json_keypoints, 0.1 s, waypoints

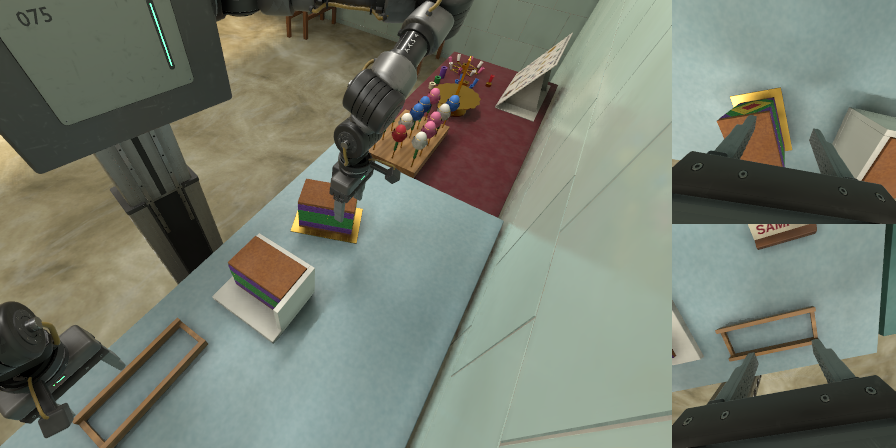R 382 -290 157, 0 0 -100, 22 -98 0, 75. L 381 291 156, 0 0 -100, 22 -98 0, 75. Base. Camera 708 -108 741, -41 45 -79, 69 72 5
{"right": {"points": [382.2, -290.3, 276.8, 371.7, -243.8, 156.7, 392.7, -336.9, 156.8]}, "left": {"points": [381.0, 290.9, 276.3, 390.9, 244.5, 156.3, 370.4, 337.2, 156.2]}, "base": [0.0, 0.0, 0.000]}

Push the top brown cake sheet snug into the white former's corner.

{"done": true}
